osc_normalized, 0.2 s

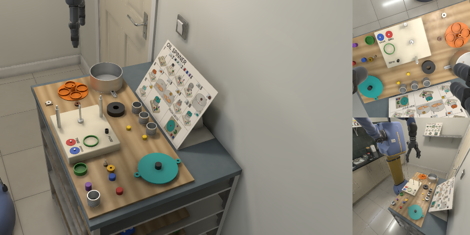R 702 -124 476, -1 0 -100, 0 100 0, 122, tips 0 -75 176, 15 70 178, -15 70 178. Base. Camera 807 -1327 1141, 17 74 -65, 98 -14 11

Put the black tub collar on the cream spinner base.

[0.114, 0.093, -0.288, 0.000, 0.000, 0.000, -0.39, 0.000, 0.029, 0.000, 0.000, -0.051, 0.000, 0.000, -0.051, 0.000, 0.000, 0.000, 0.000]
